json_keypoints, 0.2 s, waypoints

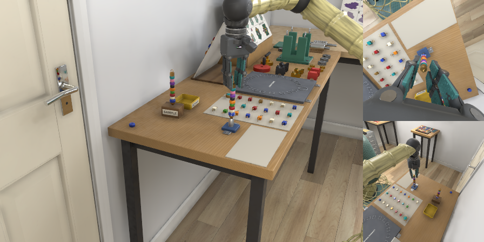R 648 -186 172, 0 0 -100, 93 36 0, 25. Base. Camera 740 942 569, 6 -90 -43, -100 -6 -1
{"arm": {"points": [649.0, -186.3, 292.2, 627.6, -194.3, 172.3, 669.3, -178.2, 172.1]}, "base": [0.0, 0.0, 0.000]}

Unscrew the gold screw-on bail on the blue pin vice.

{"arm": {"points": [648.5, -186.2, 292.9, 626.4, -185.0, 172.8, 671.0, -188.5, 172.9]}}
